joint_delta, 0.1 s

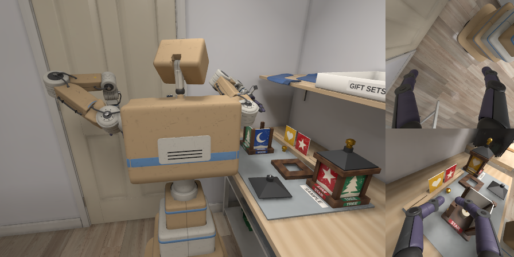R joints 119 -14 126 72 0 91 11, 337 -508 217, -72 -46 -52, -61 78 15, 20, tips 0 -19 146, 0 18 147. L joints 143 57 -113 139 -83 31 -148, 274 332 128, -1 0 -100, -72 -70 1, 126, tips 0 75 146, 0 -74 147. Torso joints 387. Base. Camera -737 49 543, 93 -12 -36, -13 -99 -1

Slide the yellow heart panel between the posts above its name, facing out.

R496509498498497503503501t500500500 L500500500500500500501500
